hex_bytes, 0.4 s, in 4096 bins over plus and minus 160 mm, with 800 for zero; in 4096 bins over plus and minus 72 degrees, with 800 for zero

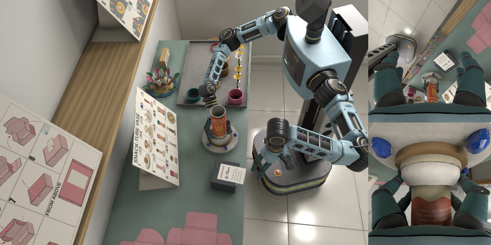R -7 1300 826, 20 59 -78, 97 0 25, 96, tips 19 -54 131, 19 58 131, -19 38 133, -19 -38 133. L 174 1065 528, 0 100 0, -89 0 -46, 112, tips 19 66 131, 19 -66 131, -19 -66 131, -19 66 131. Base. Camera 1362, -11 81 57, 99 14 0

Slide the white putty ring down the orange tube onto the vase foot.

8008008008008008000007FF6F07D08009167B08009A37D38006797DA800800800800800800000800800800800800800800800800800800800800800800
